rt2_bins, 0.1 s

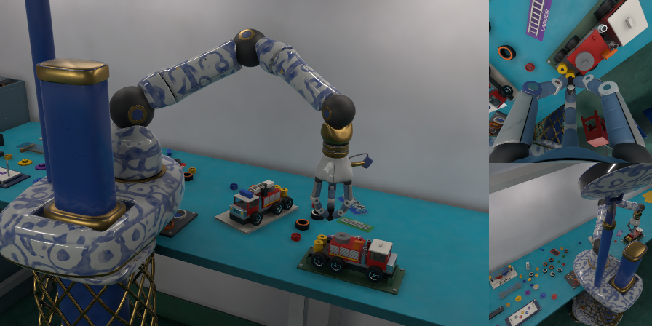R 89 -513 145, 1 -1 -100, -98 -17 -1, 11, tips 0 -13 146, 12 7 146, -11 7 146. Base. Camera -1096 -694 757, 87 30 -39, 33 -94 2

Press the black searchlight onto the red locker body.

0 129 120 128 127 128 102 255 128 128 128 128 128 128 128 128 128 128 128 128
